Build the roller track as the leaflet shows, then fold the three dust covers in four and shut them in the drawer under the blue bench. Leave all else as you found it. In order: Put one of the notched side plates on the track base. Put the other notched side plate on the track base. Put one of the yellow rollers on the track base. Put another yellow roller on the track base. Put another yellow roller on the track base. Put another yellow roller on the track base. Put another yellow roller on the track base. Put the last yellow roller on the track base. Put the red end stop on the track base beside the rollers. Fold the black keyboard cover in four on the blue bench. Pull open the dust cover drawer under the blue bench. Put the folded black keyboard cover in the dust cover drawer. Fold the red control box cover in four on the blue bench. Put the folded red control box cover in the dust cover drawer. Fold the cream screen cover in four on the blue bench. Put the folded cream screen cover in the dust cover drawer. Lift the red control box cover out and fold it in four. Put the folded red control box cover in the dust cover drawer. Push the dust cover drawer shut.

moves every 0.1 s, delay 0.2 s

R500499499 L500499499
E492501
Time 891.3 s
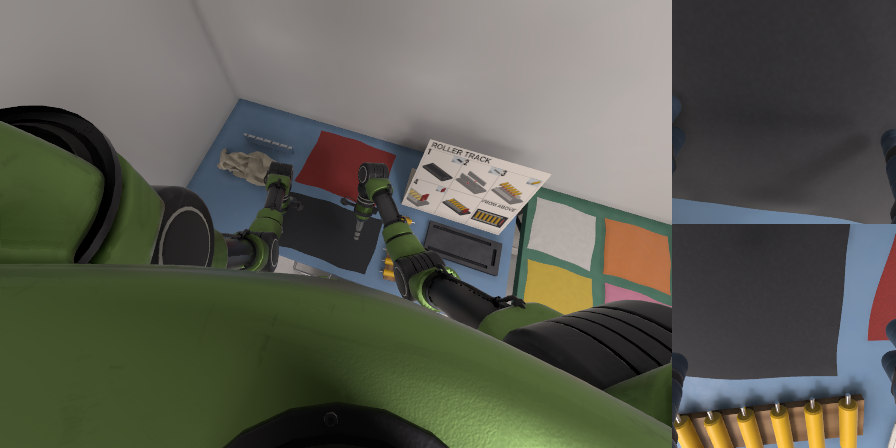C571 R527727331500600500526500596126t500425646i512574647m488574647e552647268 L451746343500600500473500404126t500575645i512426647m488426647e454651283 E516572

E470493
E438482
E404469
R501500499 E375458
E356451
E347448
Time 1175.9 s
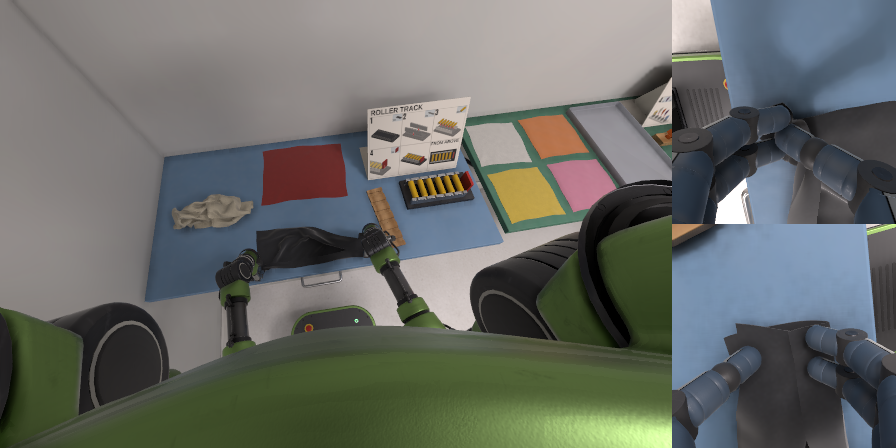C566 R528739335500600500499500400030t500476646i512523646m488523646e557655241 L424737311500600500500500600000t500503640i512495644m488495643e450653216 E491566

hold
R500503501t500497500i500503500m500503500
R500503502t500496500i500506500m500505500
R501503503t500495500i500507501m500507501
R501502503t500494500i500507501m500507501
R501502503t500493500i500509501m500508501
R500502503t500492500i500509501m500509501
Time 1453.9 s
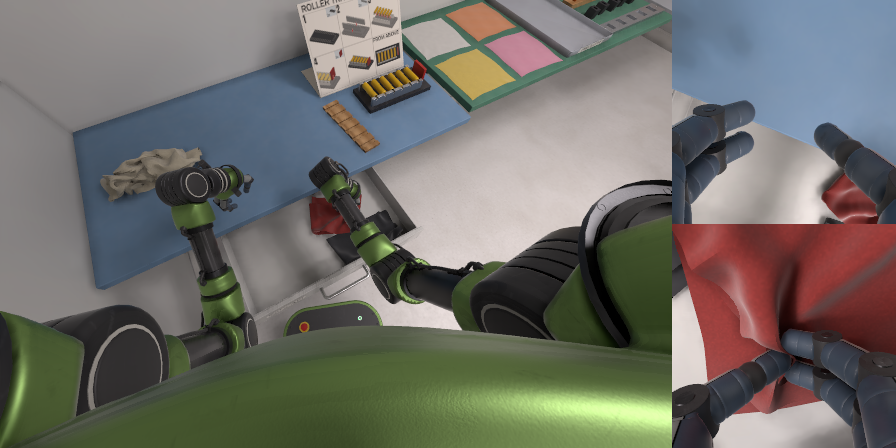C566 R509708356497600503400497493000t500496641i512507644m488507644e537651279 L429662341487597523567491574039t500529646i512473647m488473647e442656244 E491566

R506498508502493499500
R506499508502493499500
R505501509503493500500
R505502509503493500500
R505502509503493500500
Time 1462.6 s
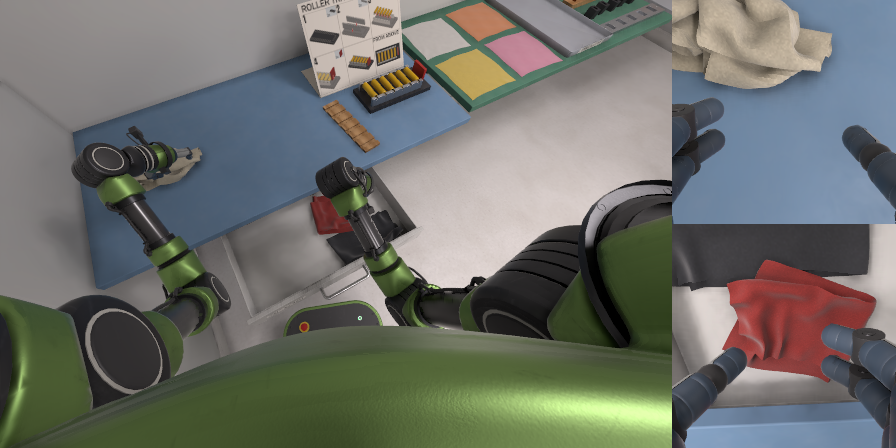C566 R515671347495599510414500449049t500466646i512533647m488532647e547651268 L380648368472582549585497553080t500549646i512452647m488452647e425645270 E491566

L469492513504504506500m500497500
L483495507503503504500t500501500i500499500
hold
hold
hold
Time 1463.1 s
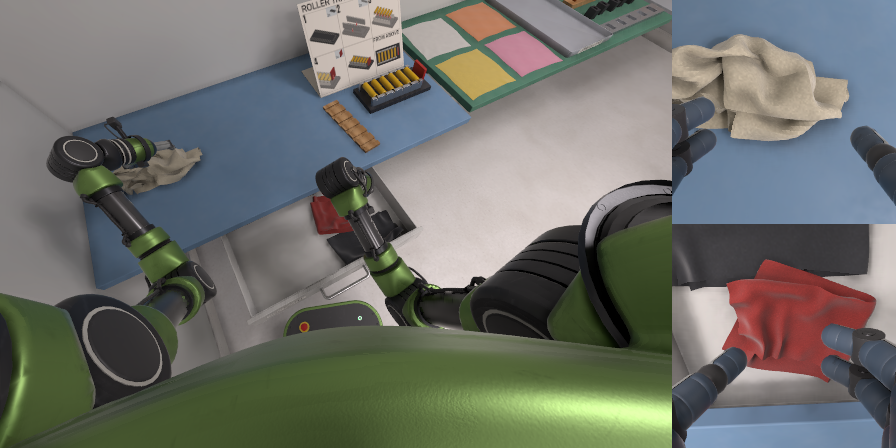C566 R515671347495599510414500449049t500466646i512533647m488532647e548651268 L367645374470577556588500548090t500554646i512447646m488447647e418641275 E491566

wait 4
L502498499
hold
hold
hold
L503502505499494496500t500497500i500503500m500503500
L504505511497488492500t500494500i500505500m500505500
L505507516496483489500t500497500i500503500m500503500
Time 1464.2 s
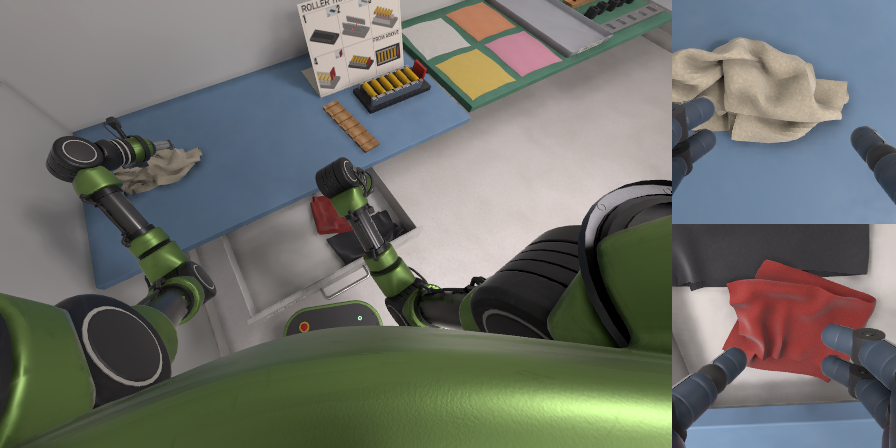C566 R515671347495599510414500449049t500466646i512533647m488532647e547651268 L367645374469577557588500547090t500554645i512447647m488447647e417641275 E491566

L505507518495481488500t500494500i500505500m500505500
L505508518495480488500t500484499i500513500m500513500
L506508518495480488500t500495500i500505500m500505500
L506507518496480488500t500497500i500504500m500505500
L506508518496480488500t500495500i500504500m500504500
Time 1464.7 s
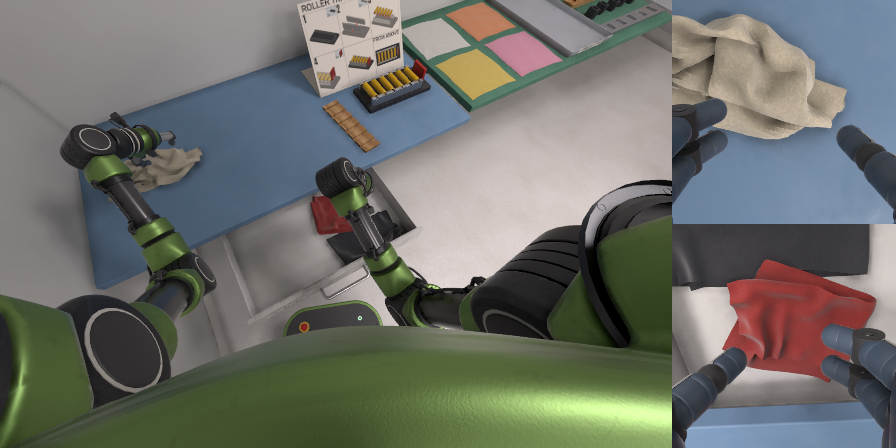C566 R515671347495599510414500449049t500466646i512533647m488532647e547651268 L368648380470584545574492566066t500541645i512458647m488457647e418639279 E491566

L505508518496480488500t500497500i500503500m500503500
L505508518495480488500t500494500i500505500m500504500
L505508518495480487500t500485497i500513498m500513498
L505507518496480487500t500495500i500505500m500505500
L504507518496480488500i500504500m500504500
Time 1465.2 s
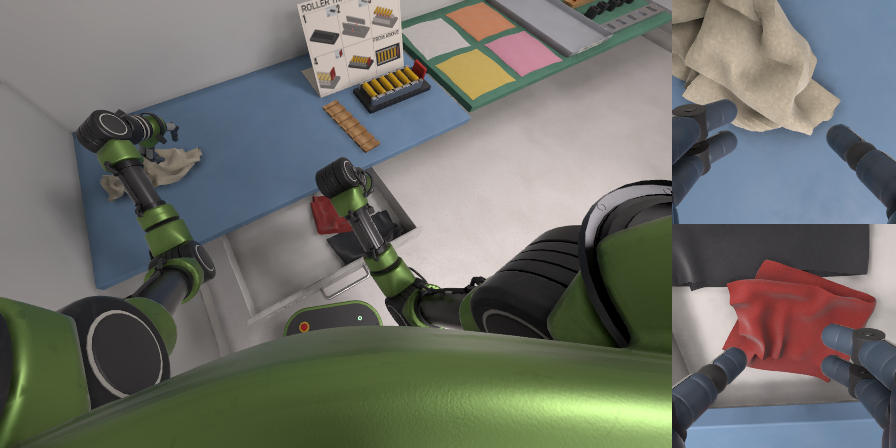C566 R515671347495599510414500449049t500466646i512533647m488532647e547651268 L370652387474591531552486584056t500536645i512463647m488462647e417636286 E491566

L505507518496481488500t500497500i500503500m500502500
L505507519496481488500t500499501i500503501m500503501
L504508518495480488500t500495500i500503500m500504500
L504509517495480488500t500486496i500511498m500511498
L504510516495481488500t500497500i500505500m500505500
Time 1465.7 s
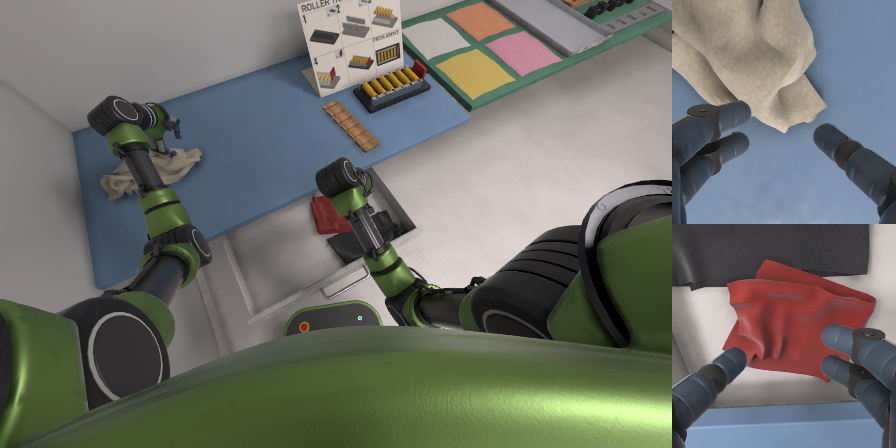C566 R515671347495599510414500449049t500466646i512533647m488532647e547651268 L372656394484597520525485596041t500529645i512470646m488470646e416630293 E491566

L504512514496484490500t500496500i500504500m500504500
L503514512496488493500t500497500i500503500m500503500
L503516509495491495500t500503501i500500501m500500501
L503518507495493496500t500503501
L503518507495493497500m500499501
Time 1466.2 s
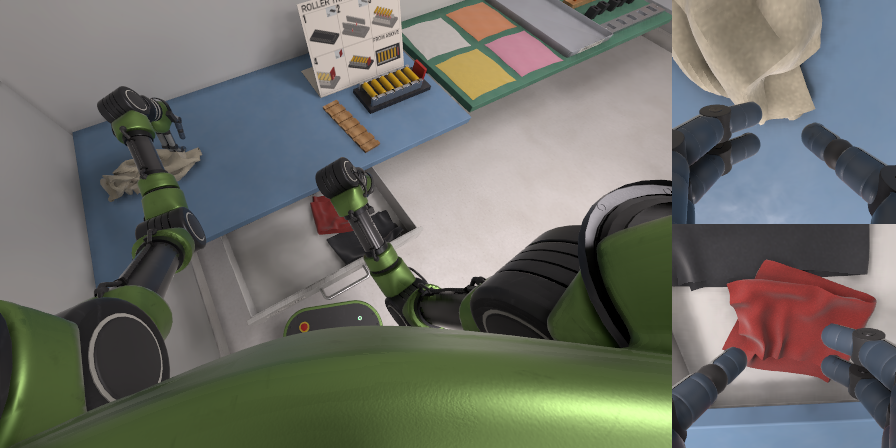C566 R513674348495599510414500450049t500466646i512533647m488532647e546654269 L371663402494599510502490599025t500520644i512478646m488478646e413626302 E491566

L503518506495494497500t500502501
L502512504
hold
hold
L501499499500499500500
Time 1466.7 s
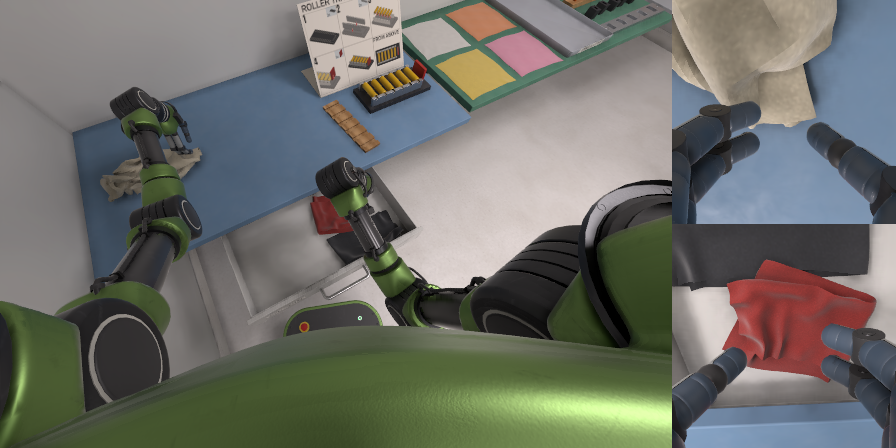C566 R513674348495599510414500450049t500466646i512533647m488532647e546654269 L372670404498600503493497600031t500524646i512477647m488477647e412621307 E491566

hold
hold
hold
L501505500498499500500t500498499i500502499m500502499
L501511501496498499500t500499500i500501500m500501500
L501516502494498499500t500496499i500504499m500504499
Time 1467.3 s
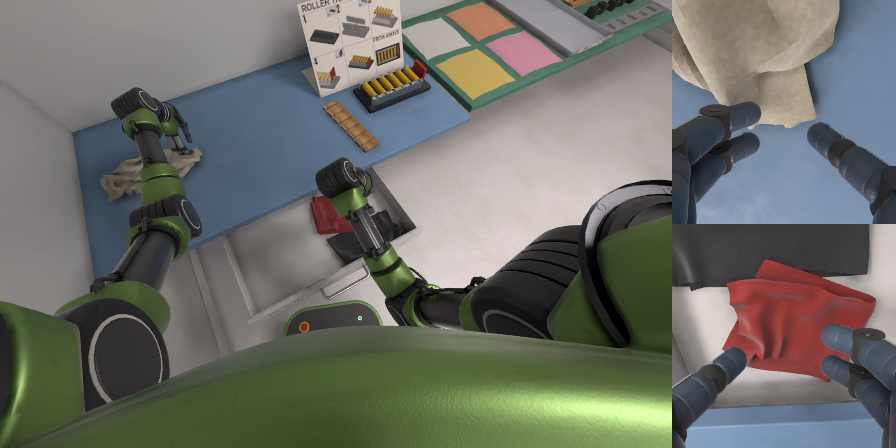C566 R513674348495599510414500450049t500466646i512533647m488532647e546654269 L372670404498600503492497600031t500524646i512477647m488477647e412621307 E491566

L502517502494498498500t500498500i500502500m500502500
L502515502495498499500t500495499i500504499m500504499
L502512501t500501500i500499500m500499500
L502509500498499500500t500501500i500500501m500500501
L501507499t500502501i500499501m500499501
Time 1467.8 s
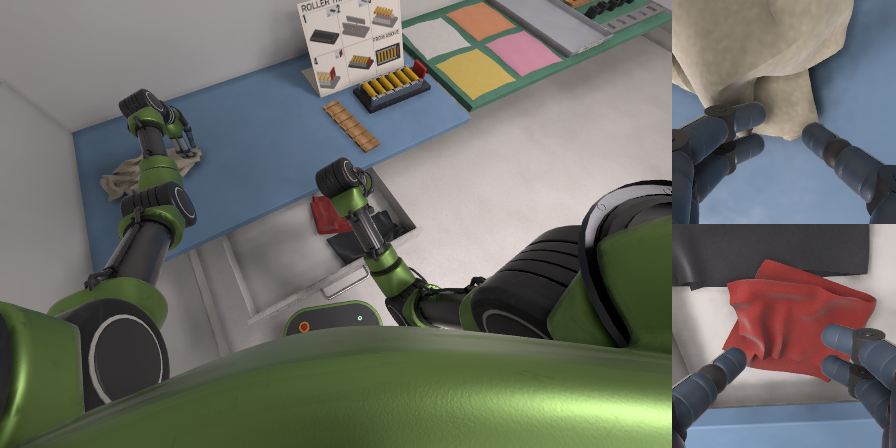C566 R513674348495599510414500450049t500466646i512533647m488532647e546654269 L372677405500600496490504599022t500520645i512480646m488480646e411615311 E491566

L501506499
L501506499
L501504499
hold
hold
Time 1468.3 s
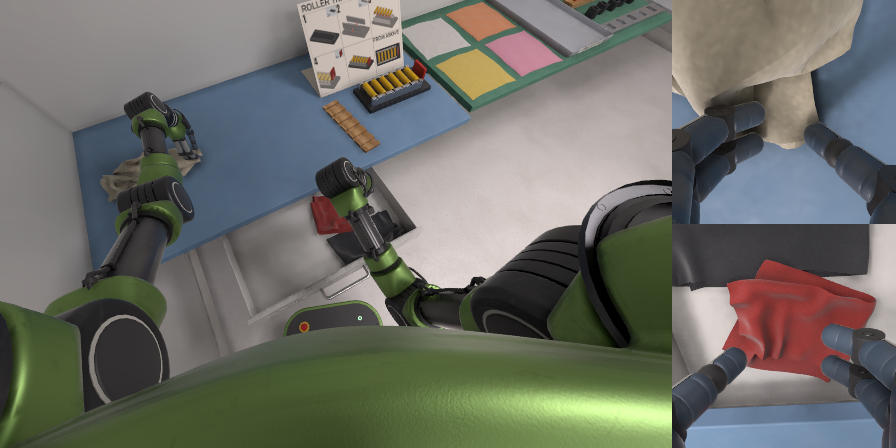C566 R513674348495599510414500450049t500466646i512533647m488532647e546654269 L372680406500600495489505599026t500522646i512479647m488479647e411613313 E491566

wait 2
L501500498
L501501499
hold
L501500499
hold
